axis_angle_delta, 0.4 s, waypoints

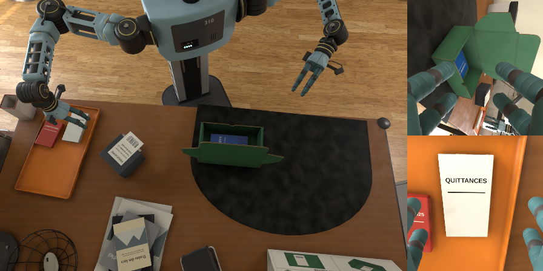R 196 -569 79, 1 1 -100, 48 87 1, 106, tips 19 -61 131, 19 61 131, -19 61 131, -19 -61 131. L 435 259 191, 53 -76 -38, 22 -31 93, 39, tips 19 28 131, 19 -28 131, -19 -28 131, -19 28 131. Base. Camera 752 -207 980, -33 10 -94, 35 94 -2

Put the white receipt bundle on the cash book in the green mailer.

right position: -0.5 -1.0 -0.2; rotation: -0.35 0.26 -0.90 1.7; gripper: 10.6; thumb: 0.0 0.0 0.0; index: 0.0 -0.1 0.0; middle: 0.0 -0.1 0.0; ring: 0.0 0.0 0.0
left position: 0.0 0.0 0.0; rotation: -0.54 0.77 0.33 0.1; thumb: 0.0 0.0 -0.1; index: 0.0 0.0 0.0; middle: 0.0 0.0 0.0; ring: 0.0 0.0 0.0
base: 0.0 0.0 0.0
